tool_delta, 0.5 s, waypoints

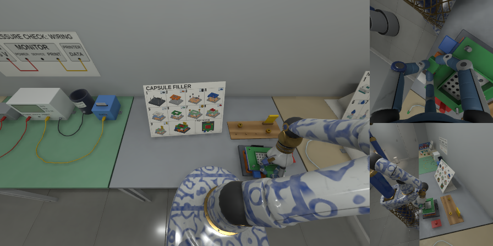R 383 657 184, -2 93 -37, 6 37 93, 20, tips 0 -12 141, 20 6 145, -20 6 145. Base. Head 0 55. Camera 750, 0 82 57, 100 0 0

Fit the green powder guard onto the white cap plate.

R500500500500500500508t500496501i503502500m498502500 B500500500
